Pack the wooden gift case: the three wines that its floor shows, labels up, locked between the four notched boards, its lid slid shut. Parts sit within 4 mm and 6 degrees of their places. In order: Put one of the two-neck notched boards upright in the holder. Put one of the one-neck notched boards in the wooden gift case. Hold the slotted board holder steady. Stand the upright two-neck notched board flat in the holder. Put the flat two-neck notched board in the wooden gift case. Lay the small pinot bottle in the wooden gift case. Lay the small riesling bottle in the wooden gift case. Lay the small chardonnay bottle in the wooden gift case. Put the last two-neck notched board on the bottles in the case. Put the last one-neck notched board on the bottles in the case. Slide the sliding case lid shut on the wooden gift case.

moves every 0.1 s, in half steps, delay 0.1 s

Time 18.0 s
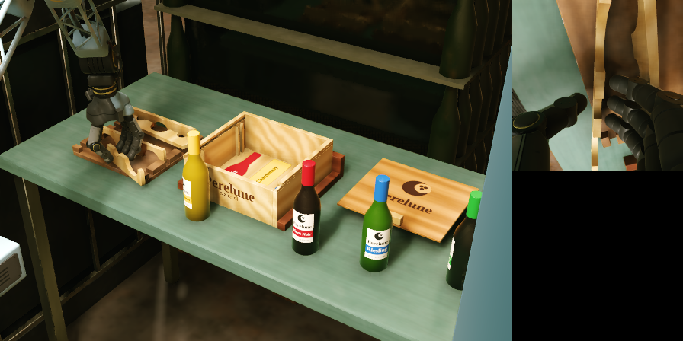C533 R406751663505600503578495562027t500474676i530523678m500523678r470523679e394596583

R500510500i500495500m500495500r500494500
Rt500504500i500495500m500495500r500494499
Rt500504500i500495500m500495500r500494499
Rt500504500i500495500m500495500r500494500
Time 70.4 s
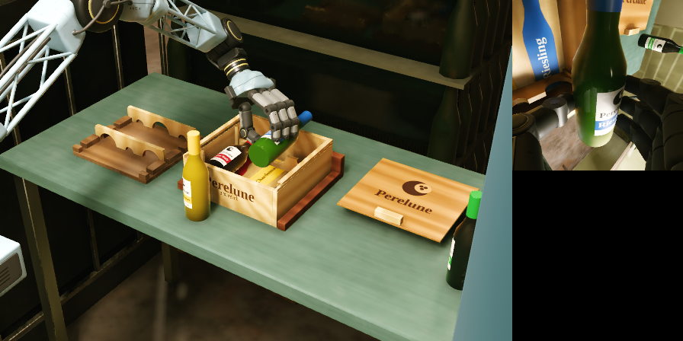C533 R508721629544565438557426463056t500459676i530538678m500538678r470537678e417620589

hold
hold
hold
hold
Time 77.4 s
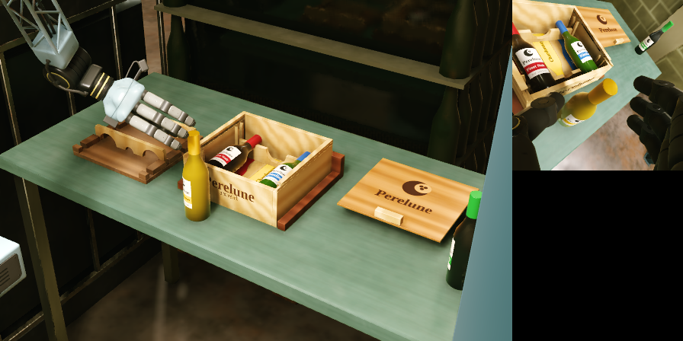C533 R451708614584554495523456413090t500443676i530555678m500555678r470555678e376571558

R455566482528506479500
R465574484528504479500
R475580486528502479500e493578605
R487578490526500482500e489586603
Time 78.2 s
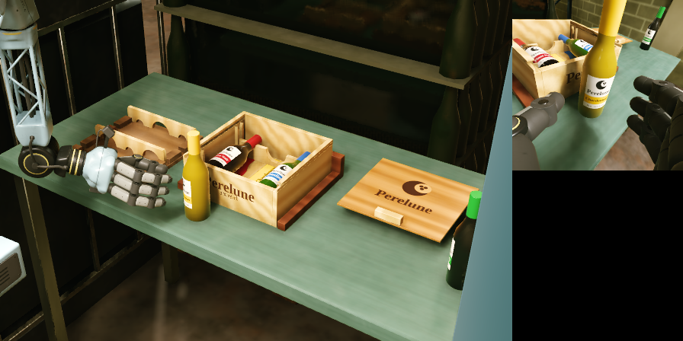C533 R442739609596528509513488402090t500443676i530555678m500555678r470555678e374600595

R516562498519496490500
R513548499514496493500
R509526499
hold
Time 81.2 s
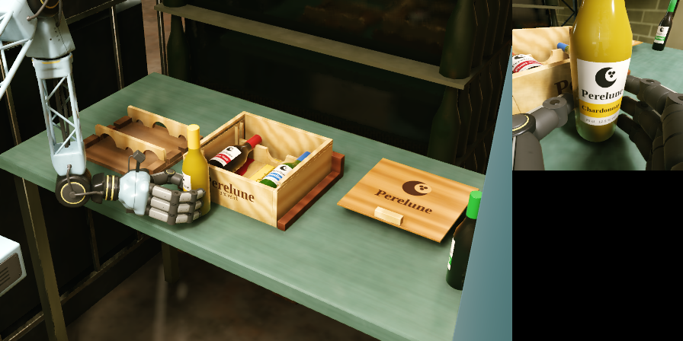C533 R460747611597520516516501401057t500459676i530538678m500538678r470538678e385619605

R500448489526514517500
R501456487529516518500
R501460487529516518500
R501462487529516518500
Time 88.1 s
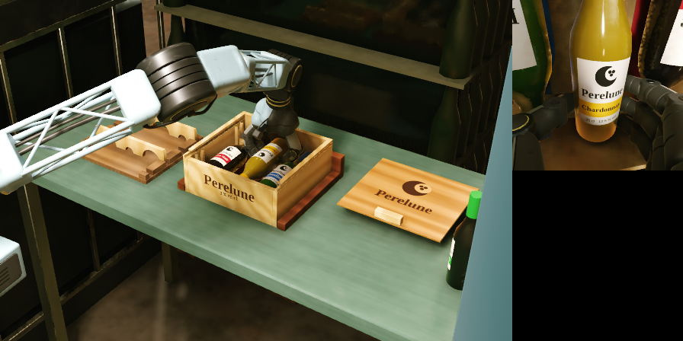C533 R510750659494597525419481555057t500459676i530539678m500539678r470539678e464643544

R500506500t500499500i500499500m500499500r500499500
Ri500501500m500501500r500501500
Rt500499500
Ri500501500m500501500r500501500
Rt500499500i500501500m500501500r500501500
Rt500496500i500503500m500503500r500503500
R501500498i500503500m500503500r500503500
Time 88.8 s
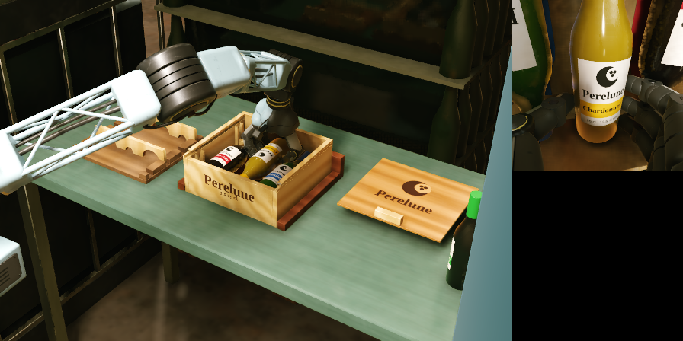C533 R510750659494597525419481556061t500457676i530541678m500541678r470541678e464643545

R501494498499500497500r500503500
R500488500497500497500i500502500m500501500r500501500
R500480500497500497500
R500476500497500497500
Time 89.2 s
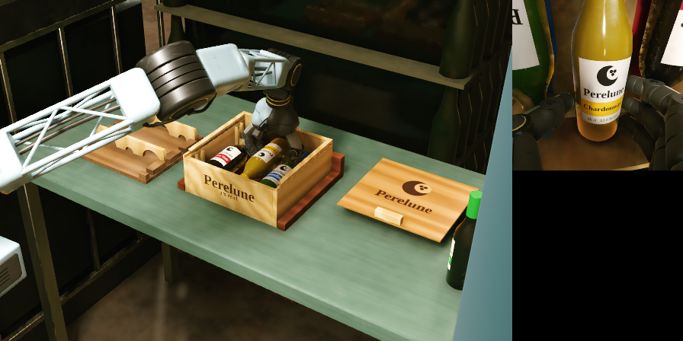C533 R510749659495597524419483556066t500455676i530543678m500544678r470544678e463642545

R501468498t500501500
R503462499499500497500
R503462499499500497500r500499500
R503462499
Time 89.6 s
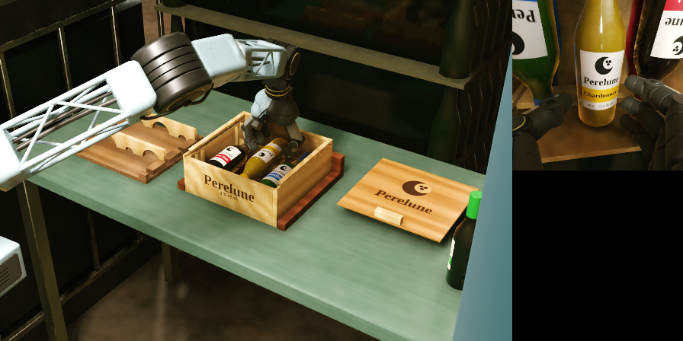C533 R511742658498597522418485556066t500454676i530543678m500544678r470544678e462637545

R503448499498500499500
R503434497
R501428498
R501432498
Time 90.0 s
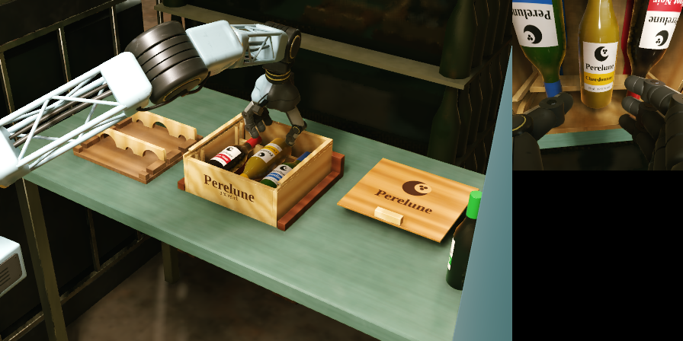C533 R511731658498598521418486556066t500455676i530543678m500544678r470543678e460632544

R500446500
R500462500
R500482500
hold
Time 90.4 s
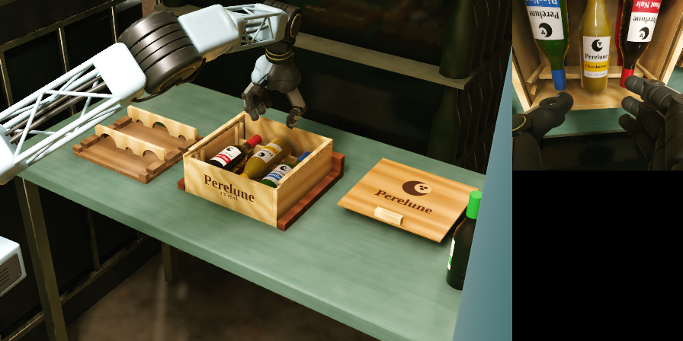C533 R511719658498598521418486556066t500455676i530543678m500544678r470543678e458627543

R500500500
hold
hold
hold
R490492503501494498500t500503500i500496500m500496500r500497500
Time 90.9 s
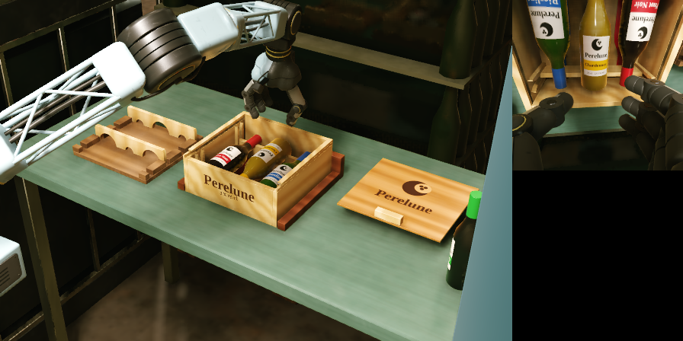C533 R511719658498598521418486556066t500455676i530543678m500544678r470543678e457627543

R478480506501484496500t500507500i500493500m500493500r500493500
R462470515500476496500t500510500i500490500m500490500r500490500
R450468523500470494500t500512500i500489500m500489500r500488500
R440474532500466494500t500502500i500498500m500498500r500499500
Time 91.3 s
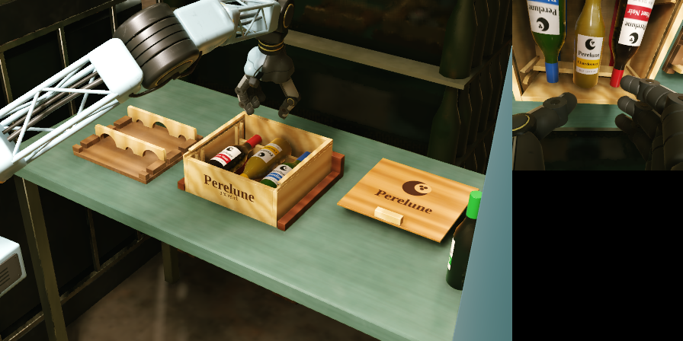C533 R506714660498598522411488545052t500461676i530536678m500536678r470536678e456624543

R431482537500464496500t500509498i500495499m500495499r500495499
R426492546498464495500t500502500i500498500m500497500r500498500
R422500551498464495500i500499500m500499500r500499500
R418508554500464496500t500507499i500496499m500496499r500496499
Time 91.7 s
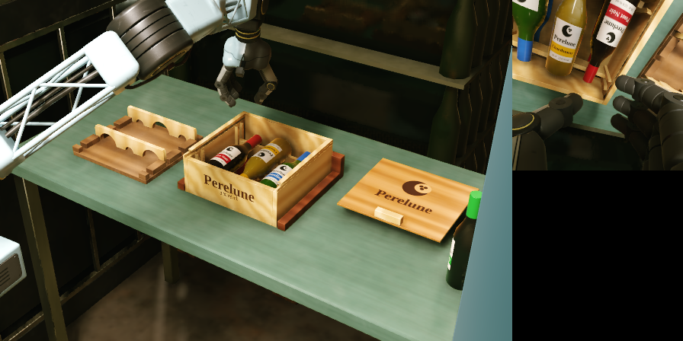C533 R493711667497598521403492523041t500468675i530531678m500531678r470531678e453622546

R416514555500464496500t500500501i500499500m500498500r500499500
R417520557500464496500t500502500i500499500r500499500
R414522560499464497500t500508498i500495499m500495499r500495499
R416526559497466497500t500500501i500501500m500499500r500501500
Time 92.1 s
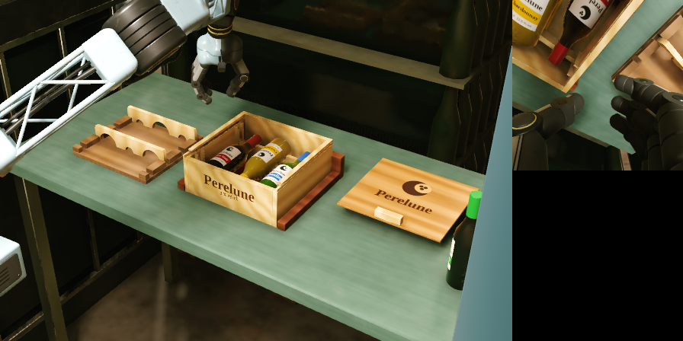C533 R472714681495598519400496492036t500470676i530530678m500529678r470530678e450624555

R419530558497466497500i500499500r500499500
R417534557498466499500t500496501i500501501r500501501
R419536558498466499500
R421536559498466499500
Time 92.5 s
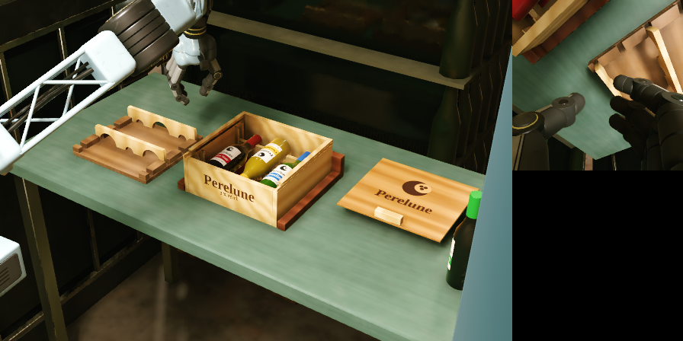C533 R454721693492599515406497467034t500470676i530529678m500527678r470529678e445630568

R419538558498466499500
R420540554496464499500
R422542555498464499500
R425542554497464501500
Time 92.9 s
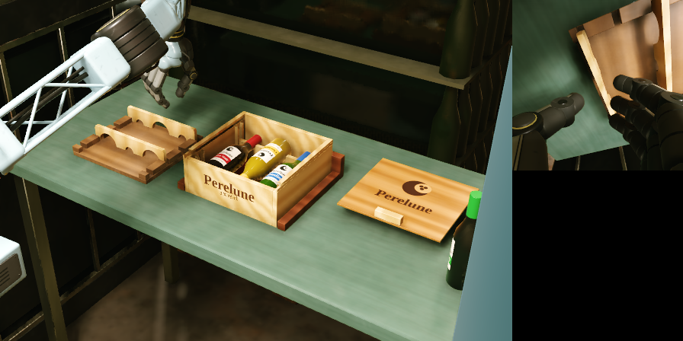C533 R437729705489599510418496443035t500470676i530529678m500527678r470529678e438640582

R429542549497464501500
R433540544499466502500
R439538540499468502500
R455528532499476502500
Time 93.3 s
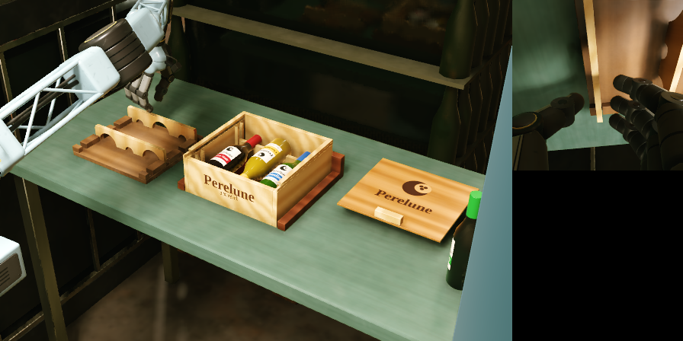C533 R423738715486599505433494426035t500470676i530529678m500528678r470529678e428651596

R468520522499484502500
R486510509500490500500
hold
hold
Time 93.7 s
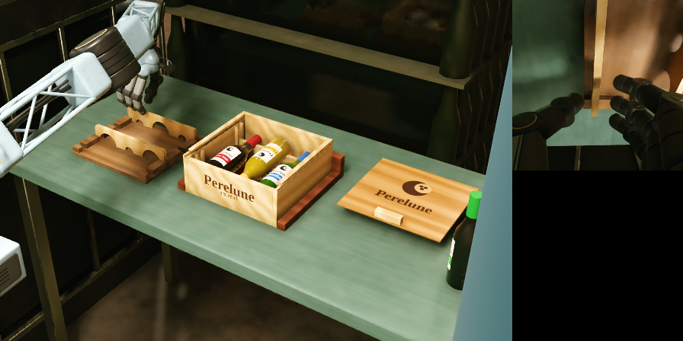C533 R416742719484599502445493417035t500470676i530529678m500528678r470529678e420658603

R503512499500502500500t500502500i500498500m500499500r500498500
R503524499t500505500i500495500m500495500r500495500
R500536500i500495500
R500536500t500505500i500495500m500495500r500495500
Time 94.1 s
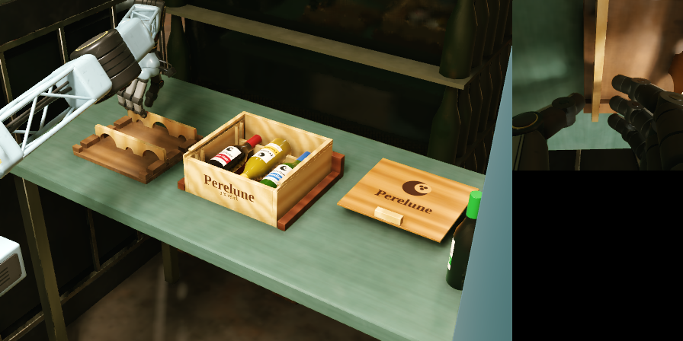C533 R416746719484599502444493417030t500472676i530526678m500525678r470526678e421659603

R500528500t500505500i500495500m500495500r500495500
R500518500t500505500i500495500m500495500r500495500
Rt500505500i500495500m500495500r500495500
R500504500t500505500i500495500m500495500r500495500
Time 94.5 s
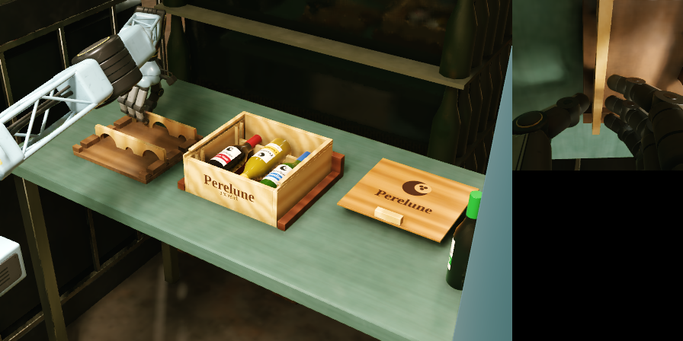C533 R416752719484599502444493417019t500478676i530520678m500519678r470520678e421663603

Rt500505500i500495500m500495500r500495500
Rt500505500i500495500m500495500r500495500
Rt500505500i500495500m500495500r500495500
Rt500499500i500495500m500501500r500495500
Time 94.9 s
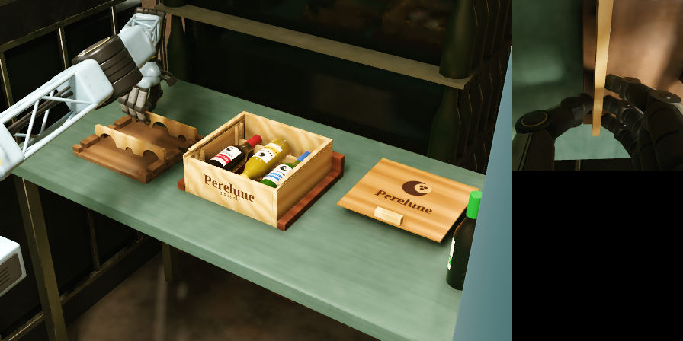C533 R416752719484599502444493417009t500482676i530515678m500515678r470515678e421663604

Rt500503499i500498499m500498499r500498499
Rt500509496i500496498m500495498r500496498
Rt500516493i500494497m500492497r500494497
R500496500t500516493i500493497r500493497
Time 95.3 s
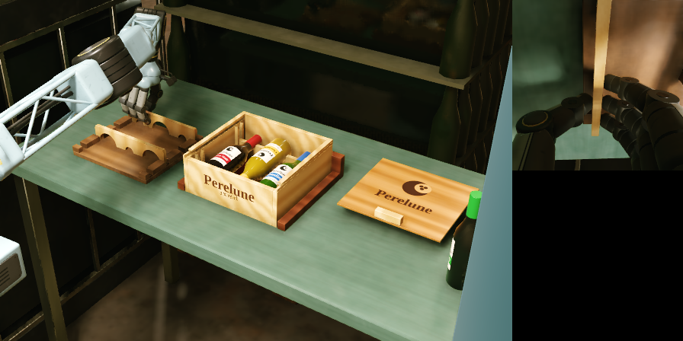C533 R416752719484599502444493417008t500483676i530513678m500513678r470513678e421663603

R500482500i500492497m500492497
R501462498r500492497
R501438498
R506420496
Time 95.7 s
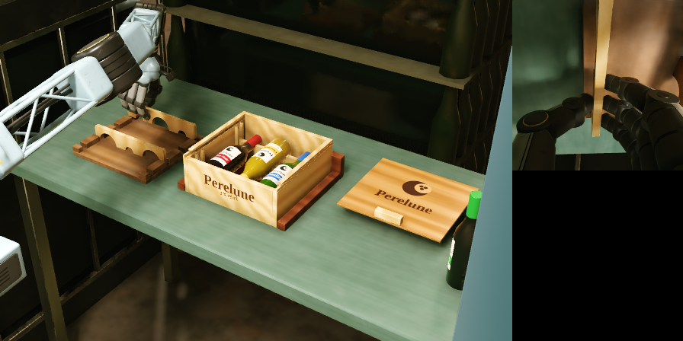C533 R416747719484599502444493417006t500484675i530513678m500513678r470513678e421661603

R524412484
R545414468
R565422457
R578434451
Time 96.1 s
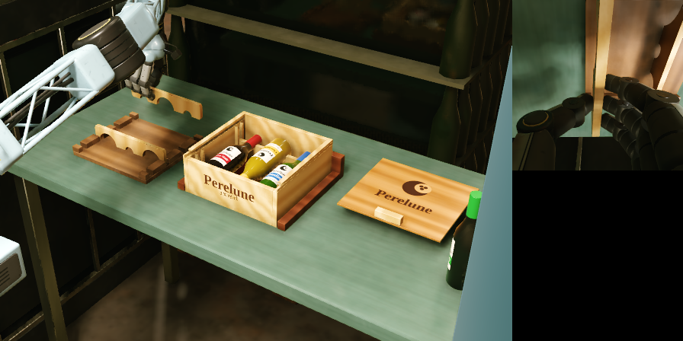C533 R423728715485599503444494417006t500484675i530513678m500513678r470513678e424651599

R585450448
R592460448
R596470448
R596480448
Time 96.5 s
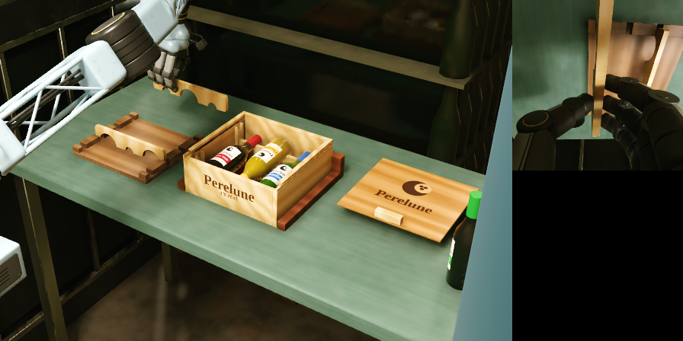C533 R442718704484599503444494417006t500484675i530513678m500513678r470513678e434644589

R599490447
R599496447
R599504447
R599508447
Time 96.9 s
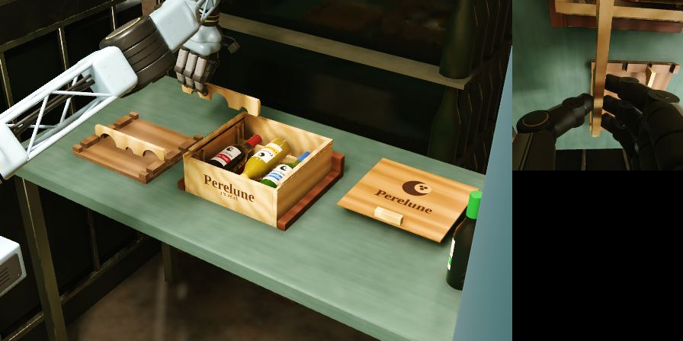C533 R463716693484599503444493417006t500484675i530513678m500513678r470513678e442643580

R599512447
R599514447
R594518447
R586520450
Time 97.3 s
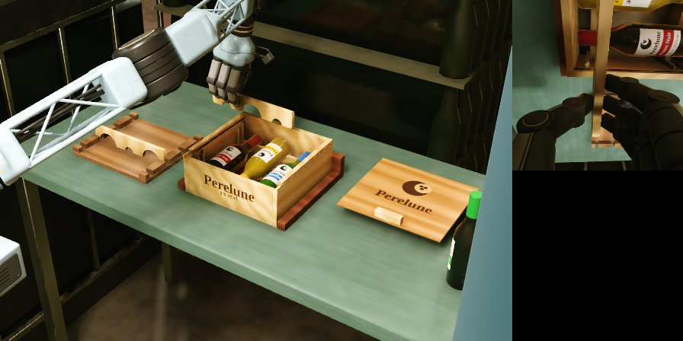C533 R485719681484599503444493417006t500484675i530513678m500513678r470513678e448647573

R569516461
R548510472
R523506485
hold
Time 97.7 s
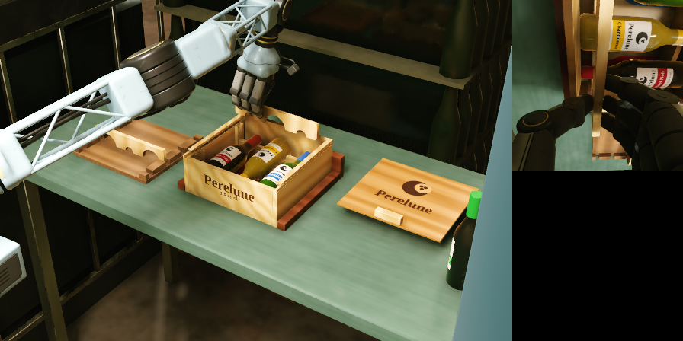C533 R498722673484599503444493417006t500484675i530513678m500513678r470513678e452651570

R500500500
hold
R500502500t500513495r500493497
R500520500498498499500t500511496i500493497m500493498r500494498
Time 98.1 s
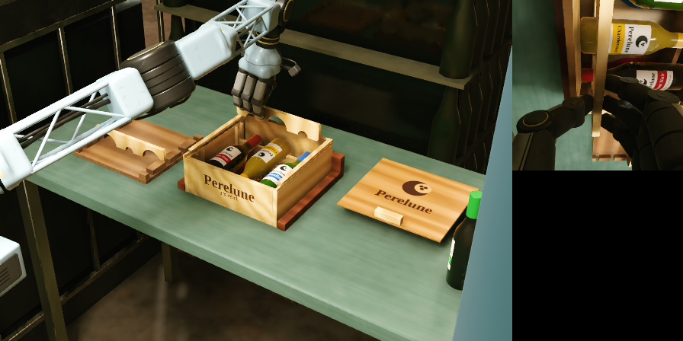C533 R498722673484599503444493417006t500484675i530513678m500513678r470513678e452652570

R498540499t500510496i500494497m500494498
R497550501504500495500r500495498
R499546497513502490500t500509497i500495498m500495498e532480446
R498536495520504487500r500496498
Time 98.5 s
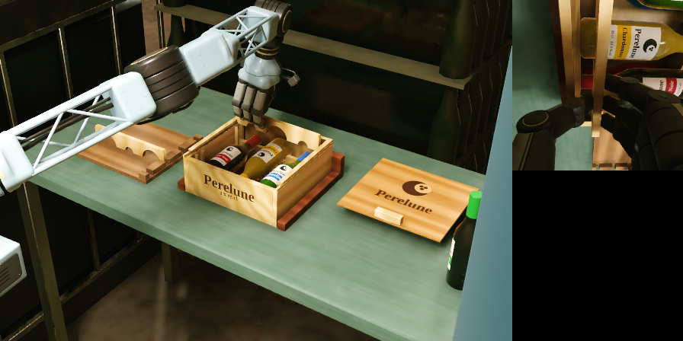C533 R498731673486599504445496417007t500484675i530513678m500513678r470513678e454654569

R498526495523504485500t500508497
R498520495524504488500r500496499
R497516497524504488500
R499514497523504490500
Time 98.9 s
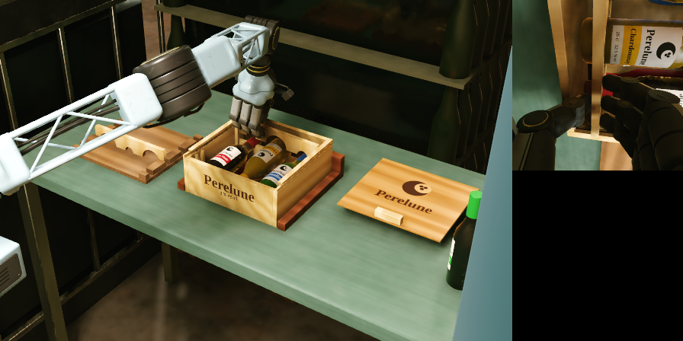C533 R498737673496598520443514419007t500483676i530513678m500513678r470514678e461647553

R499512497520502493500m500496499
R500512500517502494500
R500512500515502495500
R500510500515502495500
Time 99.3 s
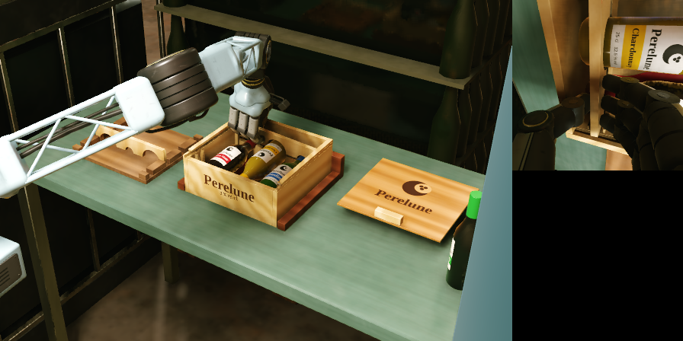C533 R498739672502594533442528423008t500483676i530513678m500513678r470514678e465643542

R499510502513502494500i500496499r500496499
R499506502508502497500
R501504503
R501502503502500501500
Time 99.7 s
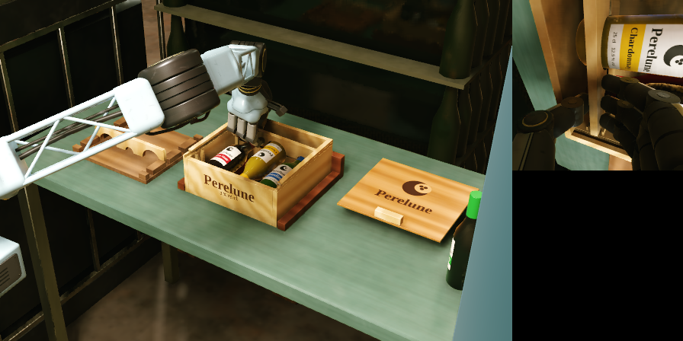C533 R497740672505592539442535426009t500482677i530513677m500513678r470514678e466642537

R501502503
Rt500508497i500498500m500497499r500497499
R501504503t500503499i500499500m500499500r500499500
R501506503t500499500i500501500m500501500r500501500
R502504501
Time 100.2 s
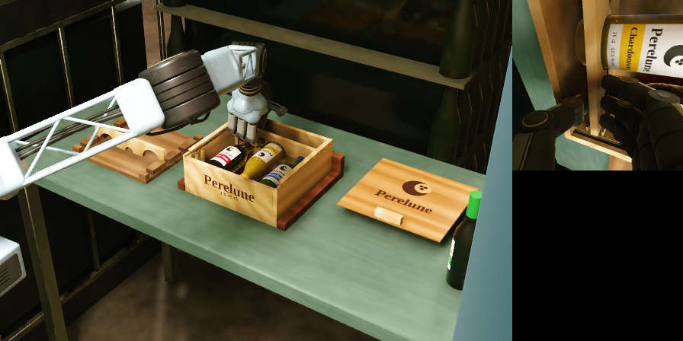C533 R497740672505592539442535426009t500481677i530513677m500513678r470514678e466642537

R502500501i500501500m500501500r500501500
R500492500t500500499i500502500m500501500r500501500
R500486500t500498499i500503500m500503500r500503500
R498476499t500497499i500504500m500504500
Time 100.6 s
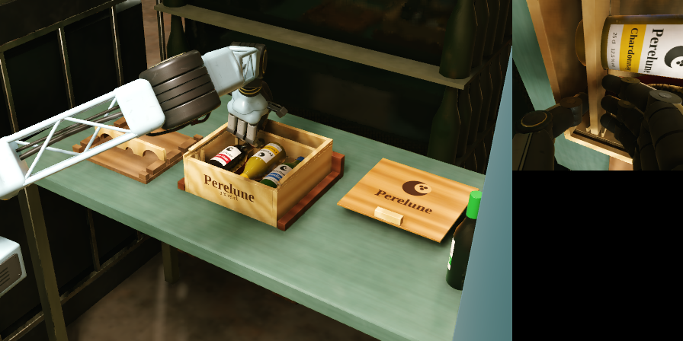C533 R497740672505592540442535426012t500480677i530514677m500515678r470516678e466642537

R498466499i500502500m500503500
R497454497t500499500
R495446491t500501500i500501501
R495452491
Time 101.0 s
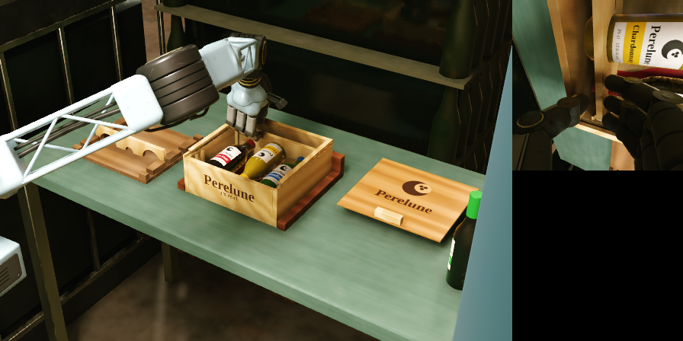C533 R497733672505592540442535427018t500477676i530517677m500518678r470518678e465638536

R497462492
R497480497
hold
hold
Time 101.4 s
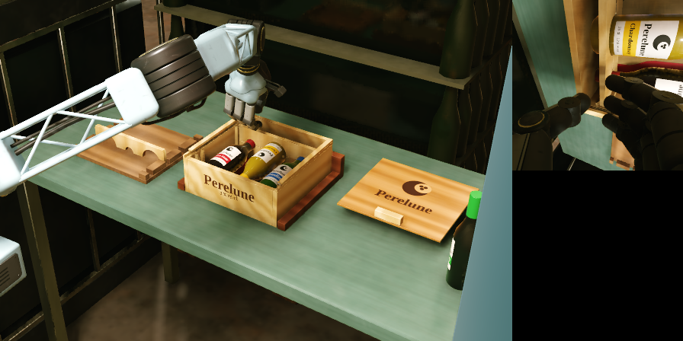C533 R496725670505592540442535427017t500478676i530518678m500518678r470518678e464634533

hold
hold
R490484503499498497500t500499500i500502500m500501500r500502500
R476470507497498497500t500496500i500505500m500505500r500505500
R448464518495498496500t500492500i500508500m500508500r500508500
